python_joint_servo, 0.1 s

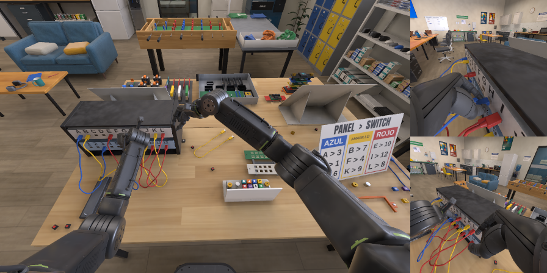R joints 59 10 -57 75 64 -57 33, 578 113 306, -26 50 -83, 89 46 0, 11, tips 13 23 104, 13 56 105, 5 36 62, -8 34 56, -18 33 50. L joints 23 11 -8 82 -30 -73 112, 630 339 180, 65 1 -76, 1 -100 0, 4, tips 13 -27 104, 13 -50 106, 6 -37 54, -9 -35 49, -18 -34 44. Torso joints 924. Base. Head 0 48. Camera 133 2 742, 67 0 -75, 0 -100 0
right.servo_j([1.032, 0.171, -0.995, 1.309, 1.116, -0.989, 0.582])
right.gripper.move(0.011)
right.move_thumb(0.013, 0.023, 0.104)
right.move_index(0.013, 0.056, 0.105)
right.move_middle(0.005, 0.036, 0.062)
right.move_ring(-0.008, 0.034, 0.056)
right.move_little(-0.018, 0.033, 0.050)
left.servo_j([0.409, 0.187, -0.132, 1.423, -0.527, -1.278, 1.956])
left.gripper.move(0.004)
left.move_thumb(0.013, -0.027, 0.104)
left.move_index(0.013, -0.050, 0.106)
left.move_middle(0.006, -0.037, 0.054)
left.move_ring(-0.009, -0.035, 0.049)
left.move_little(-0.018, -0.034, 0.044)
torso.move(0.924)
base.move(0.000, 0.000, 0.000)
head.move(-0.001, 0.839)

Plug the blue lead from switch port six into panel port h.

right.servo_j([1.031, 0.172, -0.995, 1.311, 1.116, -0.990, 0.583])
right.move_index(0.013, 0.055, 0.105)
right.move_ring(-0.008, 0.034, 0.055)
right.move_little(-0.017, 0.033, 0.050)
left.servo_j([0.406, 0.185, -0.132, 1.427, -0.527, -1.279, 1.955])
left.gripper.move(0.000)
left.move_thumb(0.014, -0.029, 0.103)
left.move_index(0.014, -0.046, 0.105)
left.move_middle(0.006, -0.037, 0.057)
left.move_ring(-0.009, -0.035, 0.050)
left.move_little(-0.017, -0.034, 0.045)
